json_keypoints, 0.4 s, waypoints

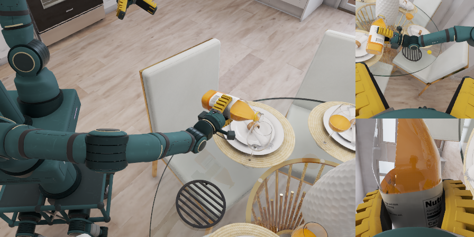R 769 2 985, 71 70 0, 20 -20 -96, 59. L 467 191 1247, 46 -77 -43, -78 -59 22, 87. Camera 533 -663 1740, 5 64 -77, 100 -6 2
{"right": {"points": [683.8, -82.3, 984.7, 761.2, 10.0, 1022.9, 776.8, -5.7, 946.5]}, "left": {"points": [411.6, 283.7, 1299.1, 425.4, 159.5, 1258.6, 508.7, 222.4, 1235.3]}}

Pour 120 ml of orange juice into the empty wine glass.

{"right": {"points": [682.1, -80.6, 991.1, 761.9, 9.3, 1025.2, 772.8, -1.7, 957.0]}, "left": {"points": [410.9, 283.7, 1299.3, 424.7, 159.5, 1258.9, 508.1, 222.4, 1235.6]}}
